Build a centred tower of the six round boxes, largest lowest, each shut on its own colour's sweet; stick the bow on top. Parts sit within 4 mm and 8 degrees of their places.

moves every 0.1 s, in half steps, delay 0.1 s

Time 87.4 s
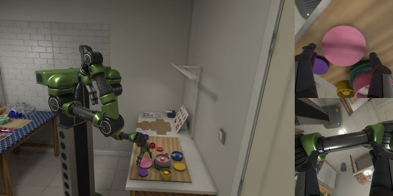C516 R417573483500600500585500447126t500425646i512574647m488574647e457598461 L504726566500600500572500570126t500575646i512425646m488424646e423679606

L498532501i500505500m500505501
L498518501t500496500i500505500m500506501
Lt500501500i500501500m500505500
Lt500498501i500501501m500501500
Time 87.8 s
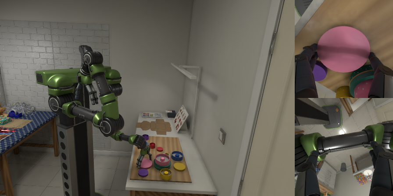C516 R417573483500600500585500447126t500425646i512574647m488574647e457598461 L504730566500600500572500570124t500571645i512430646m488429647e423679606

Lt500493502i500503502m500501501
Lt500488503i500507502m500504502
Lt500488503i500509502m500507503
Lt500490502i500510502m500509502
L498494501m500508502
L498488501
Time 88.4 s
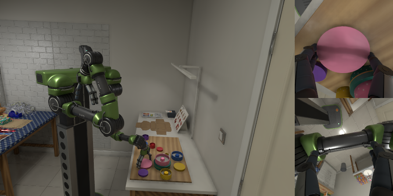C516 R417573483500600500585500447126t500425646i512574647m488574647e457598461 L504731566500600500572500570121t500568646i512431647m488430647e422679607

L499468503500504500500
L499448504502510499500
L502418512501516497500
L504392524501520497500
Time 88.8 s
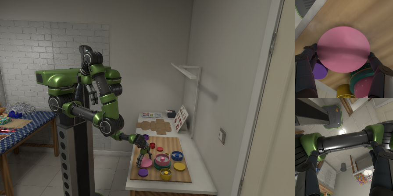C516 R418573483500600500585500447126t500425646i512574647m488574647e457598461 L504728566500600500573500568120t500568645i512432647m488431647e422679607

L507368544501524497500
L512354564501526497500
L518350585503528497500
L523354600502528495500
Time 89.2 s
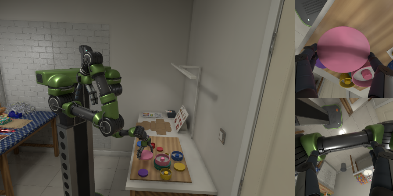C516 R417573483500600500585500447126t500425646i512574647m488574647e457598461 L505713570501600500579499561120t500568645i512432647m488431647e421679606

L528362613502528495500
L534370624502526495500
L543378629503526497500
L555388629505526496500
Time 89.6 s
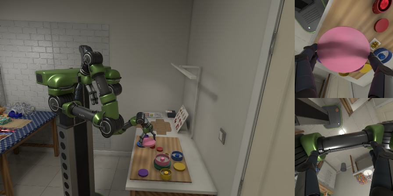C516 R417573483500600500585500447126t500425646i512574647m488574647e457598461 L510689587503600500588497548120t500568645i512432647m488431647e423679602

L580408603505528496500
L600434564504528494500
L602478495502528495500
L590520431502528495500
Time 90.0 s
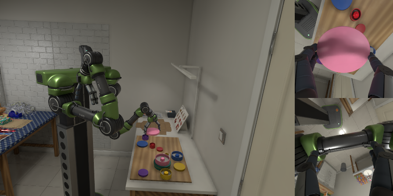C516 R417573483500600500585500447126t500425646i512574647m488574647e457598461 L520674603505600501594495535120t500568645i512432647m488431647e440679599

L570554381503528497500
L553576358502528495500
L538592352501526496500
L527604356501526496500
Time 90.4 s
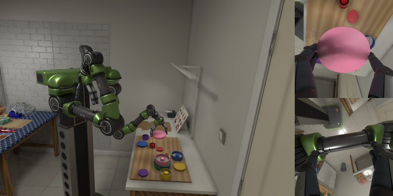C516 R418573483500600500585500447126t500425646i512574647m488574647e457598461 L533679591506600502598493521120t500568645i512432647m488431647e446679597

L518614374501526496500
L511616396501526496500
L506608428499524496500
L501594455499518496500
